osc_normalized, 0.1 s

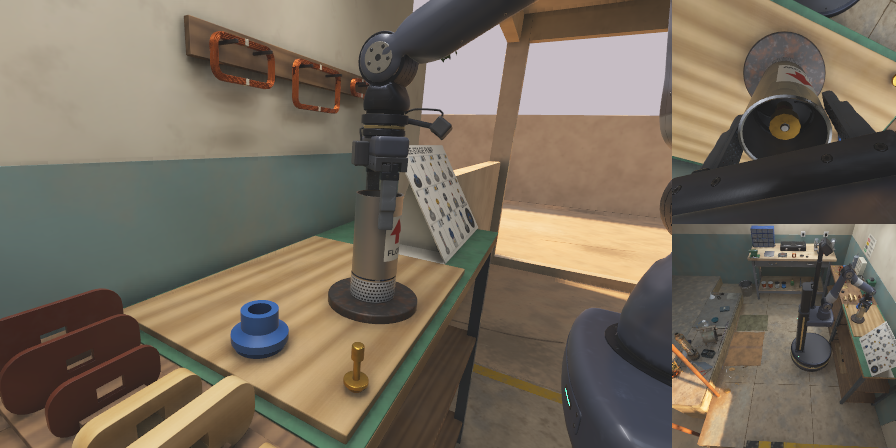R 455 3 163, 0 0 -100, -62 78 0, 83. Base. Camera 237 497 281, 50 -83 -25, -85 -52 4

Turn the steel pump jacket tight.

[-0.002, -0.004, -0.001, 0.000, 0.000, 0.312, -0.51, 0.000, 0.000, 0.000]
